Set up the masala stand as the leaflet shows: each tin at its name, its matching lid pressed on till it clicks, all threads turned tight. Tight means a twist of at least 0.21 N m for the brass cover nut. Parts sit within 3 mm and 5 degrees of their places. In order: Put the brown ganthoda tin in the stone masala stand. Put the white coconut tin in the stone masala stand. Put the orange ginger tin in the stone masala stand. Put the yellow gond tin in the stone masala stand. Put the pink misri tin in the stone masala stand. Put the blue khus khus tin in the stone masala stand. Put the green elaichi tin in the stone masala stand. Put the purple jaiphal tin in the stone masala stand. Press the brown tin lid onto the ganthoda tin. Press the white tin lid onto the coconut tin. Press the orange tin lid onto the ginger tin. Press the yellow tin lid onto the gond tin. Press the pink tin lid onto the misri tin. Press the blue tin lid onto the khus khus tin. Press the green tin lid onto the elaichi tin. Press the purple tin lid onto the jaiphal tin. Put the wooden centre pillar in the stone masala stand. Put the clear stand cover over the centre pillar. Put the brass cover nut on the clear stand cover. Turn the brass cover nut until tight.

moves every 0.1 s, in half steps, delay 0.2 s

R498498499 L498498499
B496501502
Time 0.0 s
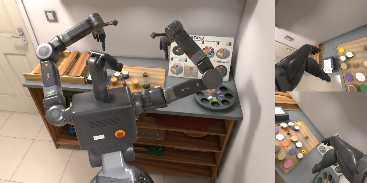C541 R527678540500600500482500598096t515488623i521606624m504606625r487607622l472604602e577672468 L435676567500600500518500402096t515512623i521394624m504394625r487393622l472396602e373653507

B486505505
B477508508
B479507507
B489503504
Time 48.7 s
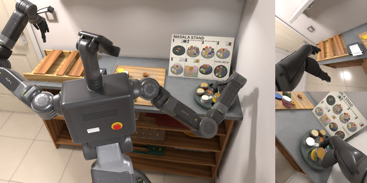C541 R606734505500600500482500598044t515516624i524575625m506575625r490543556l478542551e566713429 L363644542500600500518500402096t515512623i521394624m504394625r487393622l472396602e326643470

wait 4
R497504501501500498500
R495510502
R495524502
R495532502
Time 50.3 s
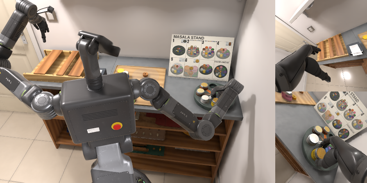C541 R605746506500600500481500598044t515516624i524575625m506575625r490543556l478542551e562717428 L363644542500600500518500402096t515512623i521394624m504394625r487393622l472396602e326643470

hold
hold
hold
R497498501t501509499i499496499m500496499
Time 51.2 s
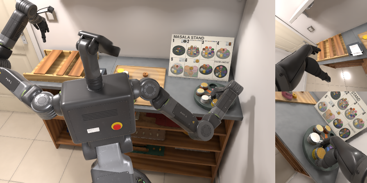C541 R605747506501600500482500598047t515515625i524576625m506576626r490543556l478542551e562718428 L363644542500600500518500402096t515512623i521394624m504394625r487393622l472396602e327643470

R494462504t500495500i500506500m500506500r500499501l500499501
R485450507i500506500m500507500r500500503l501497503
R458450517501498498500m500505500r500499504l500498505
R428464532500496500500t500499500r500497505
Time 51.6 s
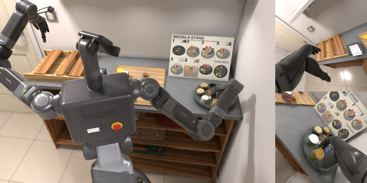C541 R605743506500600501482500598055t515511625i524581625m506581626r490542557l478541551e563717428 L363644542500600500518500402096t515512623i521394624m504394625r487393622l472396602e327643470

R391482547500494500500r500497504l500500502
R365492561499492502500r500498504l501500502
R348498566500490500500r500500502
R344498571499490502500r500500502l500500502
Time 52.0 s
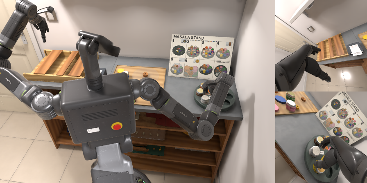C541 R586737514501600500478500598059t515509625i524583625m506584626r490539563l478539556e561718428 L363644542500600500518500402096t515512623i521394624m504394625r487393622l472396602e326643470

R343498571499490502500l500500502
R343496571499492502500r500501502
R343498569502492501500l500500502
R346498568502492501500
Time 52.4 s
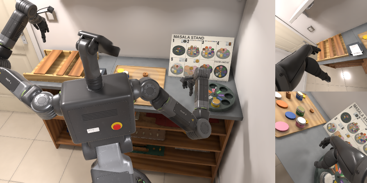C541 R557737527501600500472501596059t515509625i524583625m506584626r490540565l479539559e561721435 L362644542500600500518500402096t515512623i521394624m504394625r487393622l472396602e327643470

R355500564501490503500
R372502558501492503500
R400510546502494501500
R425514533500496500500
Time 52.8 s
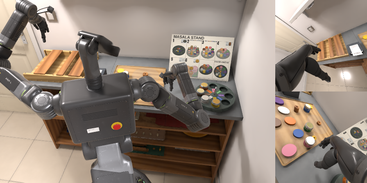C541 R530738539500600500467500594059t515509625i524583625m506584626r490540566l478539560e563721450 L362644543500600500518500402096t515512623i521394624m504394625r487393622l472396602e327643470

R456512519
R480506510
R493504502
hold
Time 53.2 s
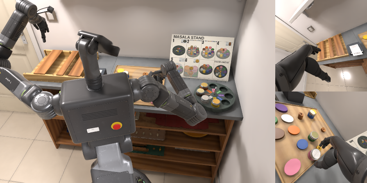C541 R519740543501600500465501594059t515509625i524583625m506584626r490540566l478539560e561722458 L362644543500600500518500402096t515512623i521394624m504394625r487393622l472396602e327643470

hold
R500498500
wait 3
R501498498
hold
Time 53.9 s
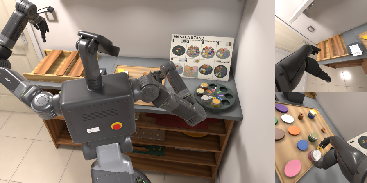C541 R519740544500600500465500594059t515509625i524583625m506584626r490540566l478539560e561722458 L362644543500600500518500402096t515512623i521394624m504394625r487393622l472396602e327643470

hold
R500498500
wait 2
R498504499
R498514499
R496532499
R498544499
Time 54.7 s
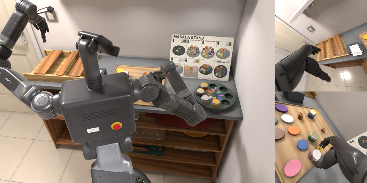C541 R519741544500600500465500594059t515509625i524583625m506584626r490540566l478539560e561722457 L362644543500600500518500402096t515512623i521394624m504394625r487393622l472396602e327643470

R498540499
R500526500
R500510500
hold
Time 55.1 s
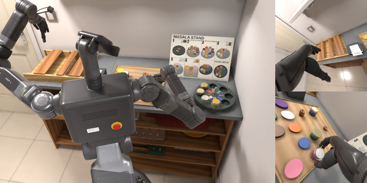C541 R519748544500600500465500594059t515509625i524583625m506584626r490540566l478539560e559724455 L362644543500600500518500402096t515512623i521394624m504394625r487393622l472396602e327643470

hold
hold
Rt500505500i500495500m500495500
Rt500510500
Rt500505500i500495500m500495500
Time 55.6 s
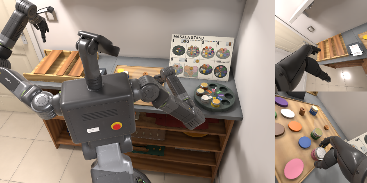C541 R519749544500600500465500594059t515509625i524583625m506584626r490540566l478539560e559725454 L362644543500600500518500402096t515512623i521394624m504394625r487393622l472396602e327643470

Rt500504500i500495500m500494500
Rt501500500i500499500m500499500
Rt501515498i499494499m500494498r500500498l501500498
Rt502529493i499487498m500488496r500500497
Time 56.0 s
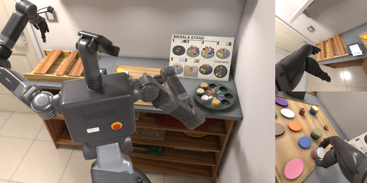C541 R519749544500600500465500594046t515516625i524577625m506577626r490540566l478539560e559725454 L362644543500600500518500402096t515512623i521394624m504394625r487393622l472396602e327643470

Rt503533491i499484497m500485495l501500497
R498496499t502526493i499486497m500487496r500500497l501500497
R498490499t502524494i498487498m500487497r500500497
R503470499t502519496i498489499m500489498r500500497l500500498
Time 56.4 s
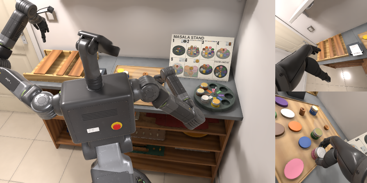C541 R519749544500600500465500594042t515519624i524576625m506577625r490540564l479539557e559725454 L362644543500600500518500402096t515512623i521394624m504394625r487393622l472396602e327643470

R513446500t501516497i499491499m500491498r500500497l500500498
R537426502502504501500t501512498i499492499m500493498l500500498
R568420504500510500500t501509499i499494499m500494499r500500497l500501498
R606432507500514500500t501508499i499495499m500495499l500501498
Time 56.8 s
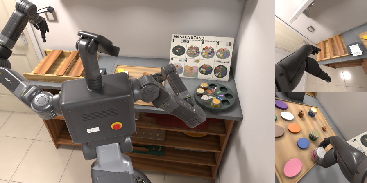C541 R520743544500600500465500594043t515518624i524576626m507577626r491540560l479539554e560723456 L362644543500600500518500402096t515512623i521394624m504394625r487393622l472396602e327643470

R637456507500518500500t501508499i499496499m500496499r499501498
R656478507500520500500l500501499e512488479
R662490507500522500500t500509499i499495500r499502500
R664496508500522500500t500511498i499494499m500494498r500502499l500501499
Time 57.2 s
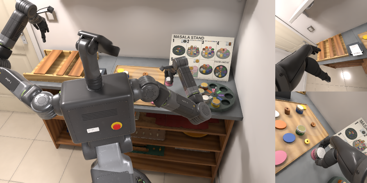C541 R545731545500600500476499597044t515517625i524576625m507576625r490541557l479540552e566717454 L362644543500600500518500402096t515512623i521394624m504394625r487393622l472396602e327643470

R666498508499524497500t500513498
R664498510499524497500t501512498m500494499
R663498512501522498500t501513498i500494499
R656500509501520498500t501514498
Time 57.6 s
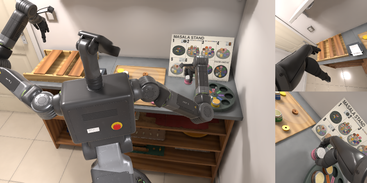C541 R577731547499600500491500600044t515517625i524576625m507576625r490543556l478541551e568713454 L363644543500600500518500402096t515512623i521394624m504394625r487393622l472396602e327643470

R641502508501520498500i499493499m500493498
R618506507499518497500
R589510505499514497500
R558512503499508496500
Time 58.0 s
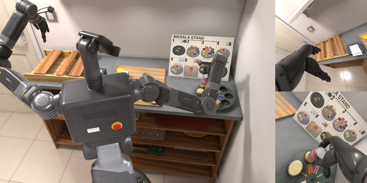C541 R602732549499600500502500600044t515517625i524576625m507576625r490543556l478541551e571708458 L363644543500600500518500402096t515512623i521394624m504394625r487393622l472396602e327643470

R531508502501504496500t501513498i499494499m499494499
R513504500
hold
hold
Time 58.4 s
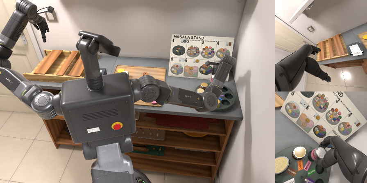C541 R613734549500600500507500600044t515517624i524576625m506576625r490543556l478541551e573704462 L363644543500600500518500402096t515512623i521394624m504394625r487393622l472396602e326644470

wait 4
R496496499
hold
hold
hold
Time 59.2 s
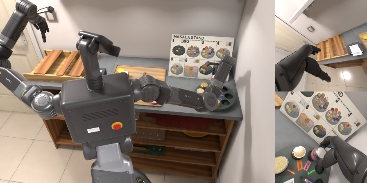C541 R613734549500600500508500600044t515517624i524576625m506576625r490543556l478541551e573704462 L363644543500600500518500402096t515512623i521394624m504394625r487393622l472396602e326644470

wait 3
R497502501
R497510501
R497524501498500499500
R498532499
R498532499
R498528499
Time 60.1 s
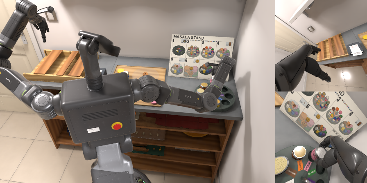C541 R612737549500600500507500600044t515517624i524576625m506576625r490543556l478541551e572705462 L363644543500600500518500402096t515512623i521394624m504394625r487393622l472396602e326643470

R498524499
R498522499
R498518499
R498516499
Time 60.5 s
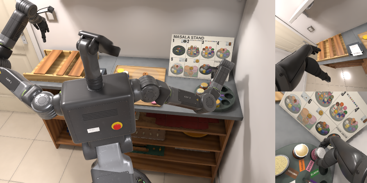C541 R612743550500600499508501600044t515517624i524576625m506576625r490543556l478541551e571707462 L363644543500600500518500402096t515512623i521394624m504394625r487393622l472396602e326644470

R498512499
R498506499
hold
hold
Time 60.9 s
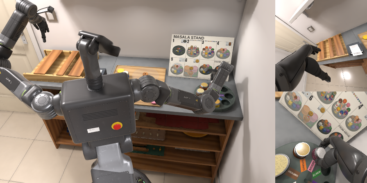C541 R612747550500600499508501600044t515517624i524576625m506576625r490543556l478541551e570708462 L363644543500600500518500402096t515512623i521394624m504394625r487393622l472396602e326644470

hold
R498498499t500506499i500497500m500497499
R498500499t501500500i500499500m500499500
Rt500499500i500501500m500501500
Rt500499500i500502500m500502500
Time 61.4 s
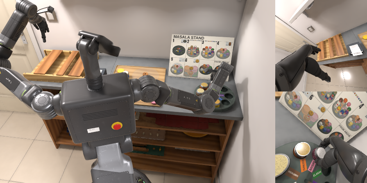C541 R612747550500600500508500600045t515516624i524576625m506576625r490543556l478541551e570709462 L363644543500600500518500402096t515512623i521394624m504394625r487393622l472396602e326644470

R498492499t500499500i500503500m500503500
R496482499t500498500i500503500m500503500
R494462500t500494500i500505500m500506500r500499502l500500502
R484448503t500495500r500498506l500499503
R461450510501498498500i500503500l501498506
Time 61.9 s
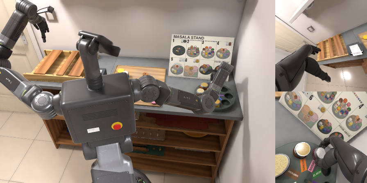C541 R612746550500600499507501600051t515514625i524580625m506580626r490543556l478541551e571708462 L363644543500600500518500402096t515512623i521394624m504394625r487393622l472396602e326644470

R430462518500496500500m501501500
R391480528500492500500r500500502l500500503
R363490535500490500500r500500502l500500502e489520496
R345498540500490500500r500500502l500500502e487522502
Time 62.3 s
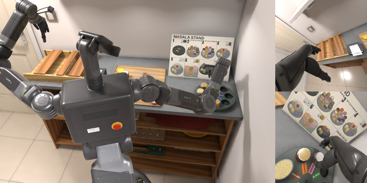C541 R606738551501600500506500600059t515510625i524583625m506584625r490541562l479539557e571708461 L363644543500600500518500402096t515512623i521394624m504394625r487393622l472396602e326643470

R340498542499490502500r500500502
R338498542501490503500r500500502
R338498542501488503500
R338498542502488501500
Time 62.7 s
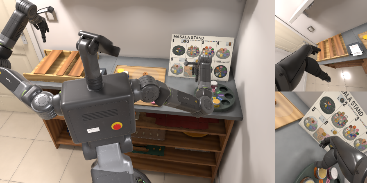C541 R579737558501600499500501600059t515510625i524583625m507584625r490541565l478539559e569711461 L362644543500600500518500402096t515512623i521394624m504394625r487393622l472396602e327644470

R338496542500488500500
R338496542499488502500
R338498542501488503500
R338498542501490503500e427534583
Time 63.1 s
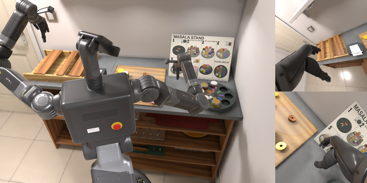C541 R548737566501600500493500600059t515510625i524583625m507584625r490541566l478539559e565714470 L363644543500600500518500402096t515512623i521394624m504394625r487393622l472396602e327643471

R336498541502490501500
R338496542500490500500
R338498542500488500500
R340496540502488501500
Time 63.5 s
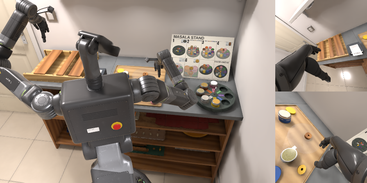C541 R517737574500600500486500599059t515510625i524583625m507584625r490541566l478539559e552719486 L362644543500600500518500402096t515512623i521394624m504394625r487393622l472396602e327643471

R343498539502488501500
R352500536502490501500
R371504532502492501500
R399508524501494503500
